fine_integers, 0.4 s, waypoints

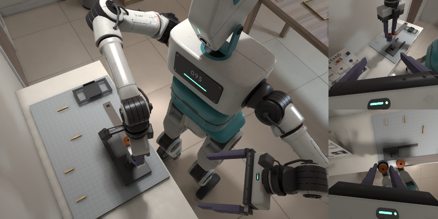R 430 28 291, 0 0 -100, -49 -87 0, 45. L 362 247 379, 37 -64 -67, -84 -54 5, 128. Base. Camera 642 301 1095, -41 -35 -84, -72 70 6
42955,2838,29134,-30371,7927,12,4508,36245,24730,37933,22377,-11885,9554,12800,0,0,0

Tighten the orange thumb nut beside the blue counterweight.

42933,2846,29140,-30911,-5518,35,4508,36237,24734,37913,22379,-11889,9552,12800,1,0,4
